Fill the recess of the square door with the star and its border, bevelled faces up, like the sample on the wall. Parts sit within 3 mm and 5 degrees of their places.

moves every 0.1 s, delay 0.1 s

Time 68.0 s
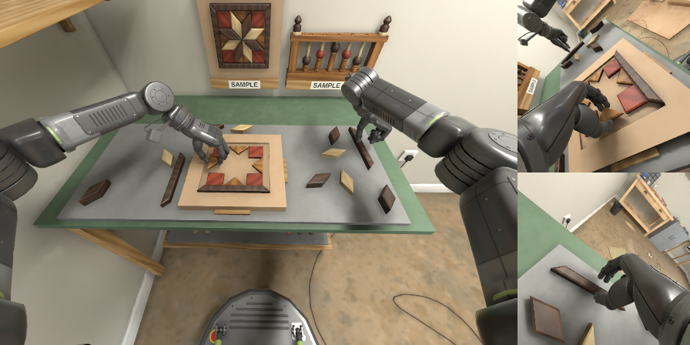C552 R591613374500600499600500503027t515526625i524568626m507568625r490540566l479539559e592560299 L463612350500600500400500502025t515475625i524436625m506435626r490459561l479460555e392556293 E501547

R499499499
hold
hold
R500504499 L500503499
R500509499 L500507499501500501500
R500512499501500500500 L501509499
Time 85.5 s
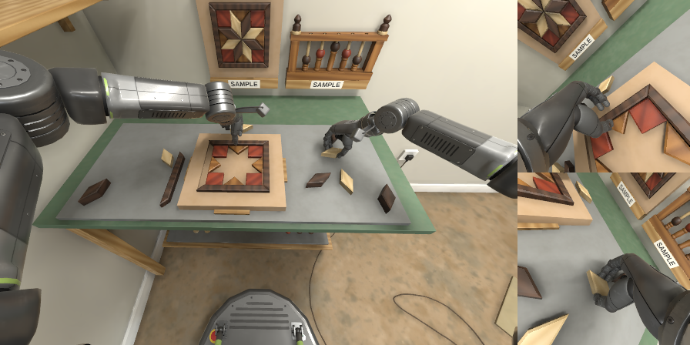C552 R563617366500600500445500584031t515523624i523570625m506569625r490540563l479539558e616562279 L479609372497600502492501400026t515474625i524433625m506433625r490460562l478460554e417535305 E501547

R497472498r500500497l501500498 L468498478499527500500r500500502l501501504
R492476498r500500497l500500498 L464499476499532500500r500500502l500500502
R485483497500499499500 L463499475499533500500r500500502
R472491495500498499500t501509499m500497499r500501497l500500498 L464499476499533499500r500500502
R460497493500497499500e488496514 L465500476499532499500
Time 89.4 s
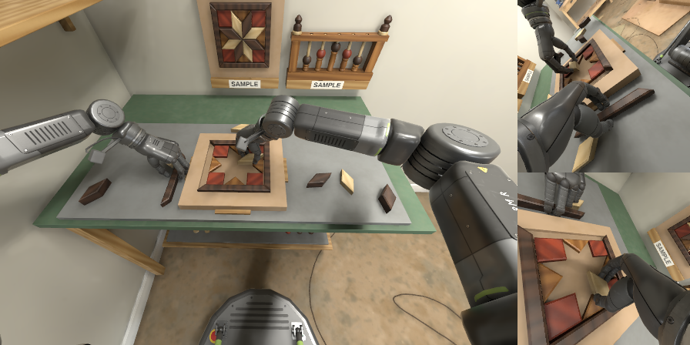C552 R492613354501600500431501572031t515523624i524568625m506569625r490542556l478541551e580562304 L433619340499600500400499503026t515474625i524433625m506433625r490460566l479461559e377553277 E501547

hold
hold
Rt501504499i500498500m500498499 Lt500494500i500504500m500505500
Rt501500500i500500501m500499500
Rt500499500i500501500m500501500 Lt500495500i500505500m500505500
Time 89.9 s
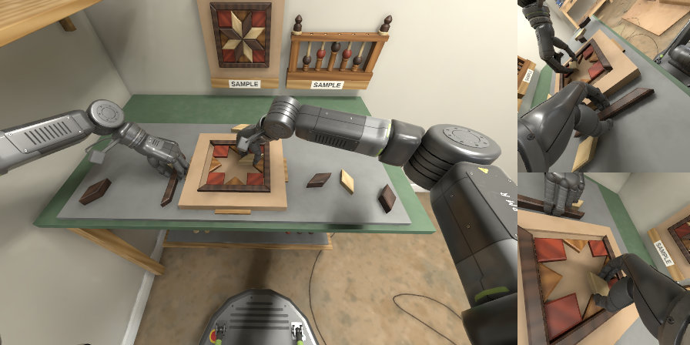C552 R492613354501600500431500572031t515523624i524569625m506569625r490542556l478541551e581562304 L433619340499600500400499503021t515471625i524435625m506435626r490460566l479461559e377553277 E501547

Rt500498500i500501499m500502500 Lt500495500i500505500m500506500
R501497499t500498500i500502499m500503500 Lt500499499i499500500m500501499
R501494499t500497500i500503500m500503500 L501497499t501494498i499501499m500502498r500500499
R502490499t500497500i500504500m500504500r500499501l500499501 L501491499t501489497i499503499m500504498r500500497l500500497
R504488498t500499500r500498503l500499504 L501483499t501489497i499505499l501500497
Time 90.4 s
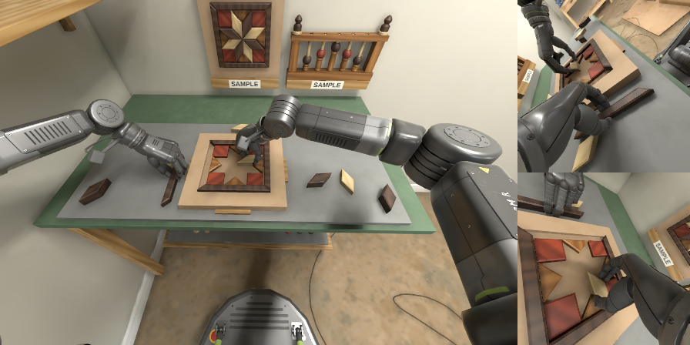C552 R492612354501600500431500572038t515519624i524572625m506573626r490542556l478541551e581561304 L433619340499600500400499503016t515469624i524437625m507438625r490460565l479461559e377553277 E501547

R514490496500498500500i500502500r500499506l500499503 L501474499m499505498r500500497
R526494493500495500500l501498503 L502471499r500500497l501499498
R544497489500491500500r500500503l501498503e539497483 L507474501l500500498
R557498485499488501500r500500502l501499503e549497475 L515482504r500500497l500500498
R567499484499487501500r500500502e555498467 L528491510t500491497i500505498l500500498
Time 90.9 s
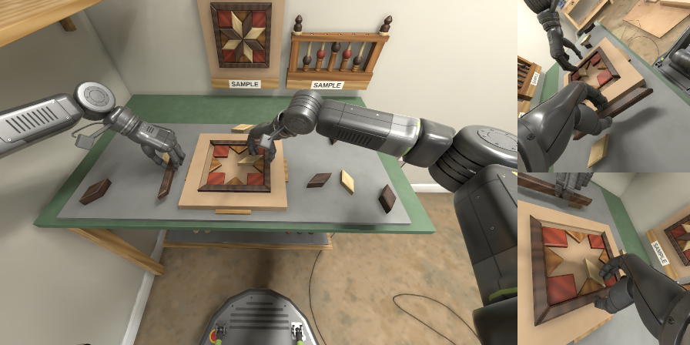C552 R505609351501600501425500566041t515519624i524575625m506575626r490540563l478538557e590560300 L434608341499600500400499503015t515468624i523437626m506438625r490460561l479460555e377549276 E501547

R569500483499486501500r500500502l501500502 L539497515r500499497l500499498
R571500483500486500500r500500502 L545501517
R570499483500486500500 L544502516r500499498l500499498e526499527
R570500482499485500500r500500501l500501501 L533503512e521497520
R569501482499485500500 L521502507e515499514
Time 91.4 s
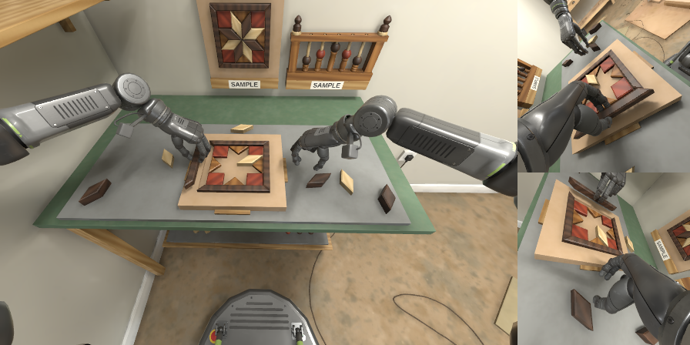C552 R538609342500600501412500547041t515519624i524575625m506575626r490540566l479538559e615560281 L453607348499600500400499503015t515468624i524438625m506438625r490459557l478459552e386549288 E501547

R564503484500487500500 L509501503r499499499l500499499
R554506486500489500500
R538506491499492500500
R523505494499495500500 L499499499
R510502497
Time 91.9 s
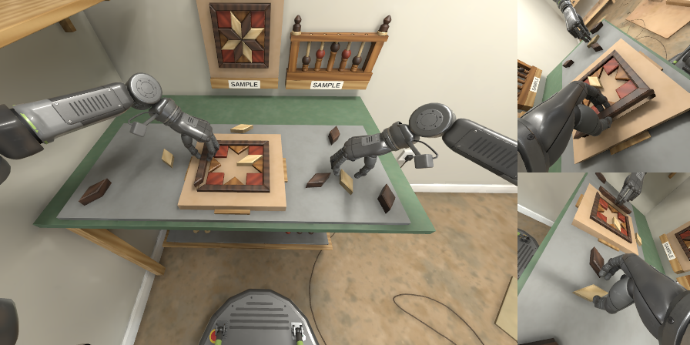C552 R565612336499600500404499529041t515519624i524575625m506575626r490540566l479539560e626560265 L457608350499600500400499503015t515468624i524438625m506438625r490458556l478458551e390548291 E501547

hold
R500499499
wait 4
R498499499
L499499499
hold
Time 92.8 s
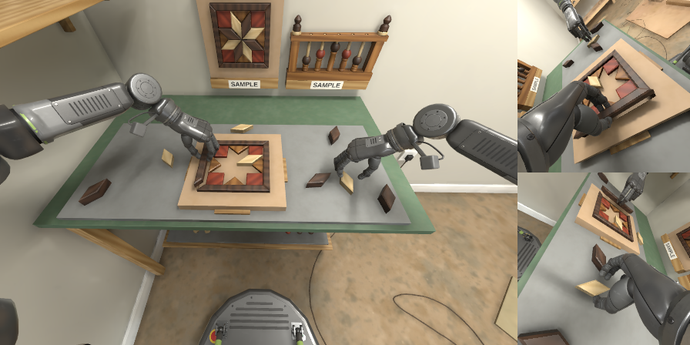C552 R567612336500600500404500528041t515519624i524575625m506575626r490540566l479539560e627561264 L457608350499600500400499503015t515468624i524438625m506438625r490458556l478458551e390548291 E501547

hold
hold
R499504500 L499501499500500499500
R499508500 L499503499499501498500
R500512499 L499506499
R500513499501499500500 L500507500
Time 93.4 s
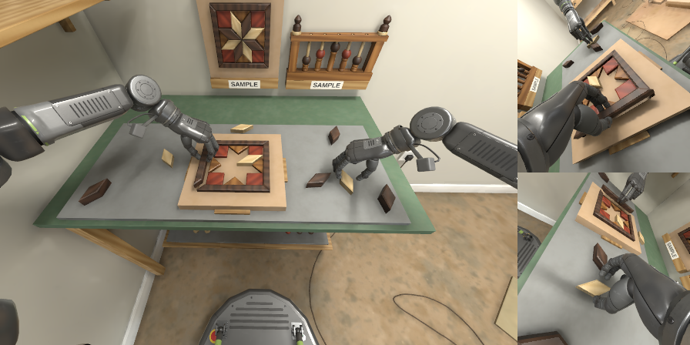C552 R566615336500600500404500528041t515519624i524575625m506575626r490540566l479539560e626561264 L456609350501600499400501503015t515468624i524438625m506438625r490458556l478458551e390549291 E501547

R500511499 L502506499
R499507499e499499502 L503504499
L502504499
L500505499
R500499499 L499504499
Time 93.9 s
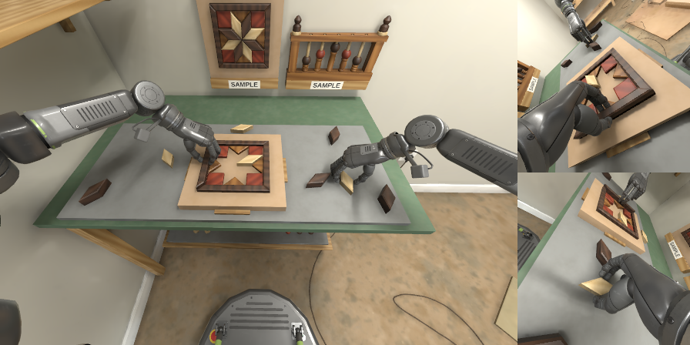C552 R566619336500600501404499527041t515519624i524575625m506575626r490540566l479539560e626562264 L457613350501600499400501503015t515468624i524438625m506438625r490458556l478458551e390551292 E501547

hold
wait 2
Rt500504500i500496500m500494499 Lt500495499i500502499m500502499
Lt500501500i500501500m500501500
Rt500504500i500496500m500495500 Li500499500m500499500
Rt500503500i500496500m500496500 L500498499t500501500i500498500m500498500
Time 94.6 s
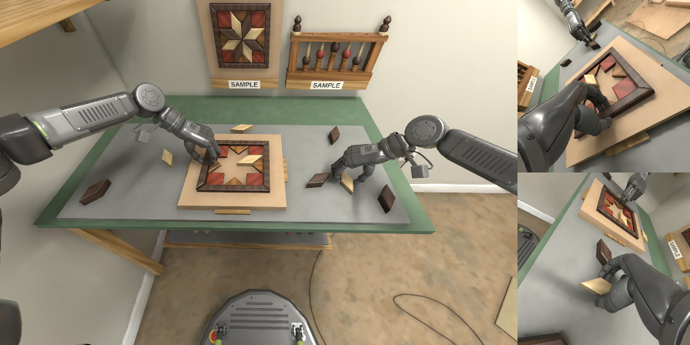C552 R566619336500600501404499527035t515522624i524572625m506571625r490540566l479539560e626562264 L457614350501600499400501503017t515469624i524437625m506438625r490458556l478458551e390552292 E501547

Rt500499500i500496500m500501500 L500492499t500501500i500497500m500497500
R500498499t500501500i499500500m500499500 L500485499t500503500i500497500m500496500
R500492499t501506499i499500500m500498499r500500499l500500499 L499478500r500500503l500502503
R500484499t501510499i499498500m500495499r500500497l500500497 L499475501500498500500t500503500r500501504l500501503
R499476499l501500497 L501478509500493500500i500499500r500501507l501502506
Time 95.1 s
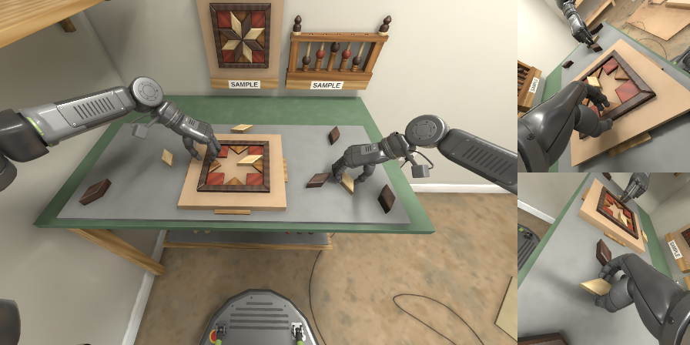C552 R567619336500600500404500527032t515522624i523570625m506569625r490540566l479539560e626562264 L457609350501600499400501503024t514472624i524434625m506433625r490458557l478459552e390550292 E501547

R498472499i500495499m500495499r500500497 L502485519500488500500l501500503e507489505
R492477500m500494499r500500497l501501498 L504493533500480500500t501500500r500501505l500500503
R484483501499499499500l501500498 L505497544500473501500r500500502l500500502
R469492501499497499500t500509498r500500497l500500498 L506499550500469501500r500500502
R456496501499496499500 L506499552501468501500e527493517
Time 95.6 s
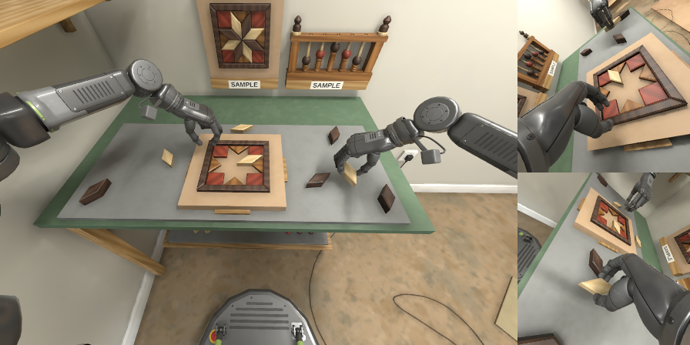C552 R564608336500600500404500527031t515523625i524569625m507568626r490540561l479540555e626559266 L459603363501600499403500477026t515474624i524433625m506433625r490460565l478460558e395546295 E501547

R442499501499495500500r500501497l500500498 L505499550501469500500l501500501e529492517
R436499501498494500500e472500538 L504499542501473500500
R432499501498493500500r500501498l500501498 L503499530501480500500l500501501
R431498502499494499500 L502499519502487501500l500501501
R431499501499494500500 L500499508
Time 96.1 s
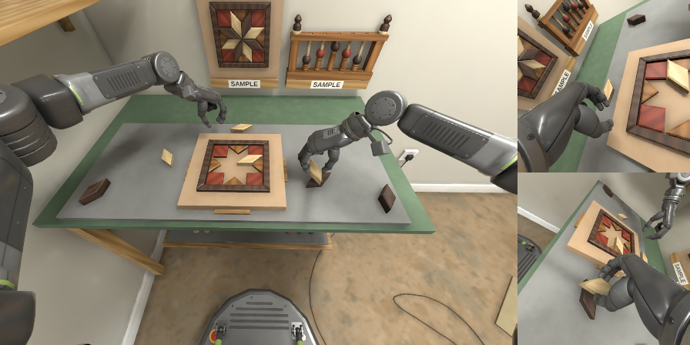C552 R536607337501600497402501518031t515523624i524569625m507568626r490541558l479540553e614559282 L462602385500600499424500435026t515474624i524433625m506433625r490460566l479460559e408543302 E501547

R433498501499494500500m499495498r500501499l500501499
R433498502498494500500e448500534 L499499499500500500500
R434499502499494500500e446498530
R439500501499494500500r499501499e448499524
R449501500499495500500e454501518
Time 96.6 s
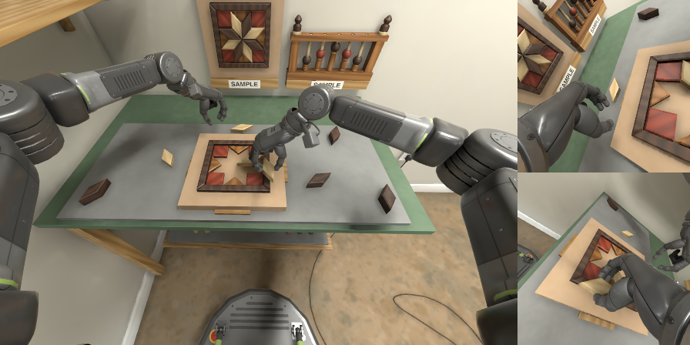C552 R502607338502600494400503507030t515523624i524569625m506568625r490542556l478541551e590560300 L462603387500600500428500431026t515474624i524433625m506433625r490460566l478461560e410543303 E501547

R464500500
R478500500500498501500
R491500500
hold
hold
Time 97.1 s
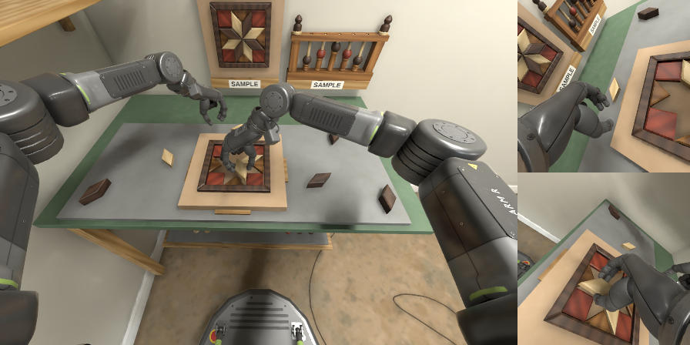C552 R485608339503600493400503501030t515523624i524569625m506568625r490543556l478541551e575561305 L462603387500600500428500431026t515474624i524433625m506433625r490460566l478461560e410542303 E501547

L501498499
hold
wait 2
R502498499 L502499498
hold
hold
